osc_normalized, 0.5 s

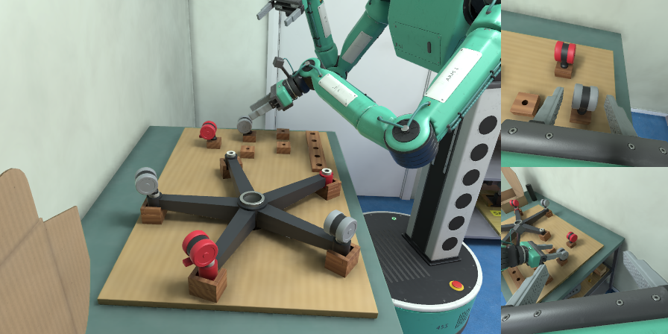R 487 -302 342, 75 49 -46, 57 -82 6, 110. L 612 -49 114, 79 -23 -57, -28 -96 0, 60. Base. Camera 883 1048 537, -20 -85 -48, -97 23 1

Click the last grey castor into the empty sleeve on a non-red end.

[0.000, 0.000, 0.000, 0.000, 0.000, 0.000, -1.00, -0.013, -0.015, -0.036, -0.004, 0.005, -0.004, -0.10, 0.000, 0.000, 0.000]
